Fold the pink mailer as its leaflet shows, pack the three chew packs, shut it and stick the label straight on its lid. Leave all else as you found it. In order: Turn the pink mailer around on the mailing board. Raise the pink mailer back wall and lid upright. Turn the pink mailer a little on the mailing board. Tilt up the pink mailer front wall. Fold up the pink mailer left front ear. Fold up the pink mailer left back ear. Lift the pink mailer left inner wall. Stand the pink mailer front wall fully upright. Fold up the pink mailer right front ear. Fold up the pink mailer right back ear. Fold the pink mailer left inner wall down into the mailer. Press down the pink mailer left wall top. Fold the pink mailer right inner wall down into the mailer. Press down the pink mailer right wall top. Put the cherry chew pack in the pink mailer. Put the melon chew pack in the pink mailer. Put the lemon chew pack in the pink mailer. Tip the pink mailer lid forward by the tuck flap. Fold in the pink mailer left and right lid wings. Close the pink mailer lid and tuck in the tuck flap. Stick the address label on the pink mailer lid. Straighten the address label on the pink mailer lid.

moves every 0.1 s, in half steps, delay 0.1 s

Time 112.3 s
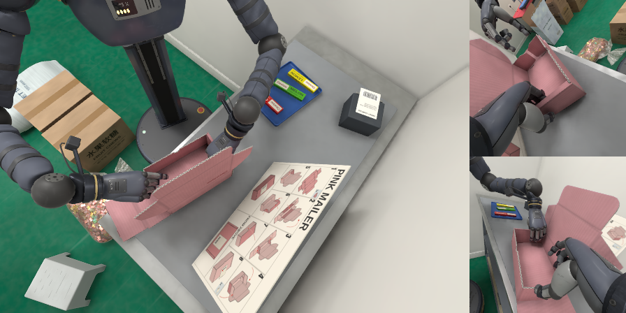C570 R450664289522594524597476505047t515504624i515589624m506543575r490540566l479539560e350638313 L499684311515599494580492560004t516462622i521443624m504442624r487442621l472442609e538650399

R516498534465488509500t501508490i501488483
R528504550479508503500t501511484
R537510563489530494500t501511492i500499500m500500499
R542512572495544488500t499499498i500502500
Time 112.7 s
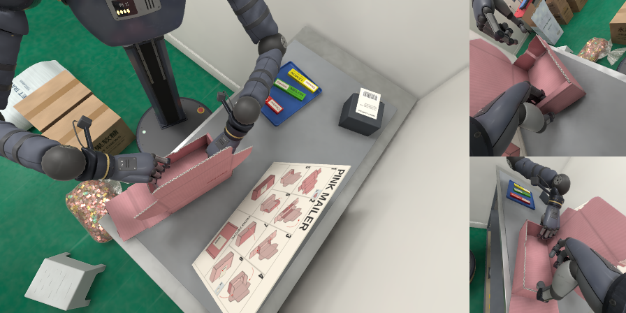C570 R453663296516599502598484514031t516514612i516577609m506543575r490540566l479539560e349639314 L499684311515599494580492560004t516462622i521443624m504442624r487442621l472442609e538650399

R545512575497550484500t499500500i500499499
R549512574497552484500t500508497i502488492m500500498r500501498l500500498e531582574
R552514571497552484500t501520494i503482492m500500497r500500497l501500497e557598594 Lt502474488m501509496
R557514564497552484500t501500496i500502499m500500501r500501500l500500501e574598611
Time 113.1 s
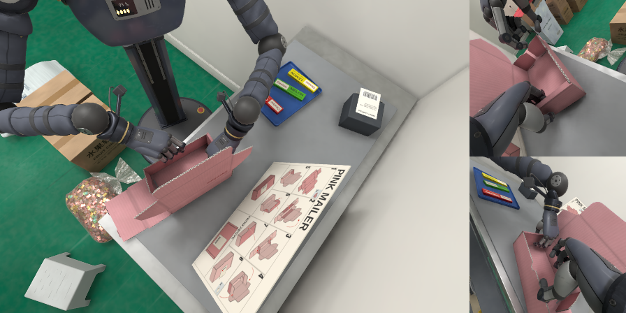C570 R464666313525596492594473479024t516519610i517572607m506544573r490540565l478539558e355655329 L499684311515599494580492560004t516462622i521443624m504442624r487442621l472442609e538650399

R562514555497552487500r500500501
R568518547498548489500t500489499r500500502l500500502
R573532534498532491500
R567540524497514497500
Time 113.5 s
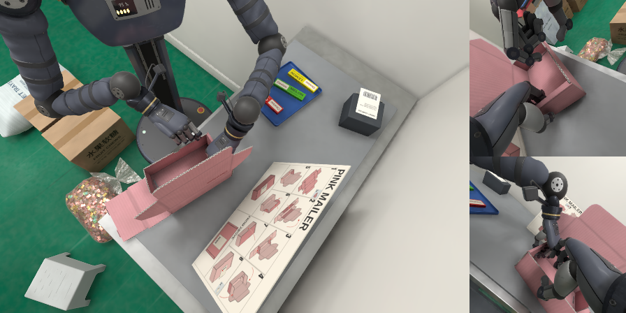C570 R477669324531593481578464448028t516517607i516577608m506543574r490540566l478539560e374670353 L499684311515599494580492560004t515462622i521443624m504442624r487442621l472442609e538650399

R538528509
R513510499
hold
hold
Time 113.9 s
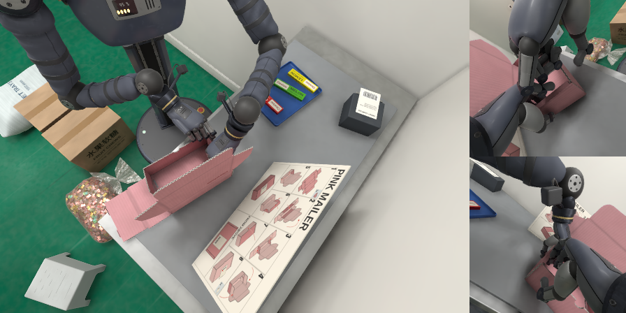C570 R484673327530593479576463446029t516517607i516577608m506544574r490540566l478539560e378671356 L499684311515599494580492560004t515462622i521443624m504442624r487442621l472442609e538650399

R500510494
R501520492
R499526493
R498528494
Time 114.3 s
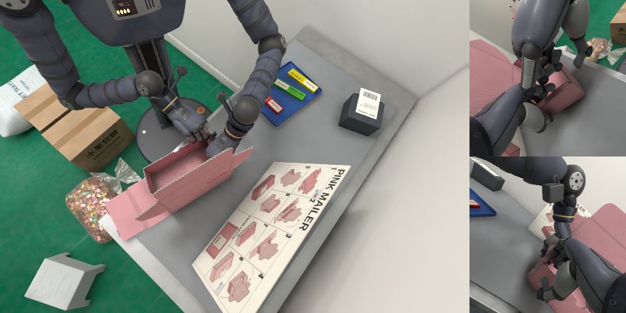C570 R484676326530593479576463447029t516517607i516577607m506544574r490540566l478539560e377671356 L499684311515599494580492560004t515462622i521443624m504442624r487442621l472442609e538650399

R495532497 L501518499
R495540497 L501522499
R495548494 L501524499
R495554494i500496504 L501526499
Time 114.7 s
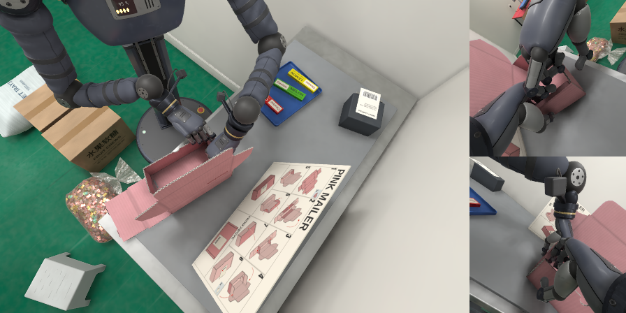C570 R484678326533592478575460447031t516517607i516581604m506544574r490540566l478539560e374671357 L499684311515599493580492560004t515461622i521443624m504442624r487441621l472442609e538650399

R495552494i500494506 L501526499t504473487i499514494m500508497
Ri500492507
Ri500491507
Ri500490508
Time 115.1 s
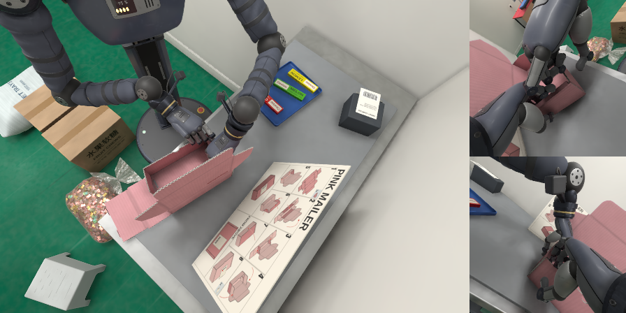C570 R484678326536591477574458448032t516517607i516583604m506544574r490540566l478539560e373671358 L499685311516599493580492560004t515461622i521443624m503442624r487441621l472442609e538650399

Ri500489508
Ri500488508
Ri501488507
R493526498i501487507
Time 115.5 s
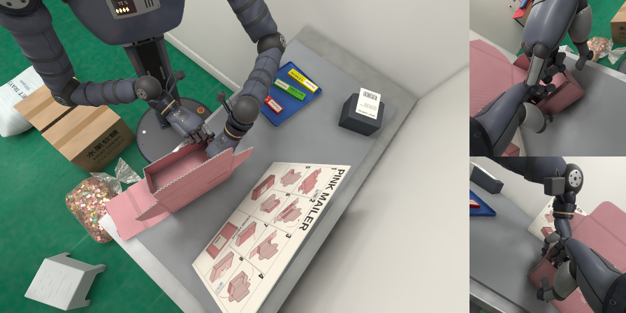C570 R484678326536590476574457448031t516517607i516582606m506544574r490540566l478539560e373671358 L499685311516599493579492560004t515461622i521443624m503442625r487441621l472441609e538650399

R487486506i501487506
R475456498506498513500i501485503e509496474
R459436480502494509500i501489498e493488450 Lt504475488
R443444457499486508500i500504496 Lt502487495i500507497m501504498r500501500
